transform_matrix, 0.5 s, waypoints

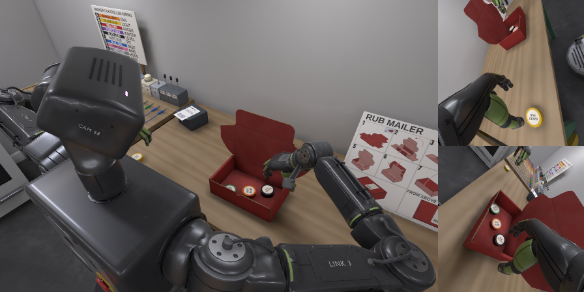R 480 -123 137, 20 -2 -98, 13 99 0, 75, tips 15 2 125, 24 92 125, 6 92 126, -10 41 65, -22 40 58. L 374 474 118, 12 7 -99, -50 87 0, 75, tips 15 -2 124, 24 -92 125, 6 -92 125, -10 -40 66, -21 -39 60. Base. Camera -102 -349 797, 60 49 -64, 59 -80 -6
right matrix: -0.972 0.128 0.197 0.480 0.126 0.992 -0.024 -0.123 -0.198 0.002 -0.980 0.137; gripper: 0.075; thumb: 0.015 0.002 0.125; index: 0.024 0.092 0.125; middle: 0.006 0.092 0.126; ring: -0.010 0.041 0.065; little: -0.022 0.040 0.058
left matrix: -0.859 -0.498 0.120 0.374 -0.493 0.867 0.070 0.474 -0.139 0.001 -0.990 0.118; gripper: 0.075; thumb: 0.015 -0.002 0.124; index: 0.024 -0.092 0.125; middle: 0.006 -0.092 0.125; ring: -0.010 -0.040 0.066; little: -0.021 -0.039 0.060
base: 0.000 0.000 0.000

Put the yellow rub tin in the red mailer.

right matrix: -0.939 0.325 0.112 0.430 0.323 0.946 -0.040 -0.210 -0.118 -0.001 -0.993 0.150; index: 0.024 0.093 0.125; ring: -0.010 0.040 0.065; little: -0.021 0.040 0.059
left matrix: -0.847 -0.519 0.115 0.365 -0.513 0.855 0.077 0.515 -0.138 0.006 -0.990 0.064; ring: -0.010 -0.041 0.066
